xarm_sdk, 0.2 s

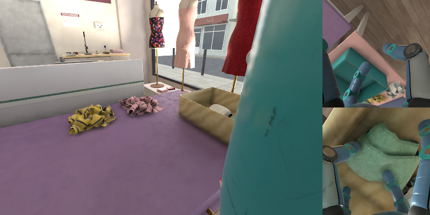R 80 -620 862, -11 6 -99, 90 -41 -13, 49, tips 0 -39 123, 75 0 122, 0 23 123, -75 0 122. L 267 266 1102, 1 1 -100, -94 33 -1, 30, tips 0 22 123, 95 0 110, 0 -21 123, -93 0 111. Base. Head -58 25. Camera 125 -78 1116, 48 -77 -42, -85 -53 0
right.set_servo_cartesian([79.7, -619.7, 861.9, -172.7, -0.6, 65.3])
right.set_gripper_position(327)
right.move_thumb(0.0, -39.4, 123.4)
right.move_index(75.2, 0.0, 122.1)
right.move_middle(0.0, 22.6, 122.9)
right.move_ring(-75.0, 0.0, 121.7)
left.set_servo_cartesian([266.9, 266.3, 1101.7, -179.5, 0.8, -109.2])
left.set_gripper_position(200)
left.move_thumb(0.0, 21.7, 123.2)
left.move_index(95.0, 0.0, 109.7)
left.move_middle(0.0, -21.3, 123.1)
left.move_ring(-93.1, 0.0, 111.3)
base.move(0.0, 0.0, 0.0)
head.move(-58.0, 25.0)

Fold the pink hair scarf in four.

right.set_servo_cartesian([79.8, -619.0, 879.8, -174.1, -0.9, 66.3])
right.set_gripper_position(328)
right.move_index(75.1, 0.0, 122.1)
right.move_middle(0.0, 22.9, 123.1)
right.move_ring(-75.1, 0.0, 121.7)
left.set_servo_cartesian([267.0, 266.3, 1101.6, -179.5, 0.8, -109.2])
left.move_index(96.5, 0.0, 108.2)
left.move_middle(0.0, -21.4, 123.2)
left.move_ring(-96.0, 0.0, 108.5)
head.move(-57.9, 25.0)
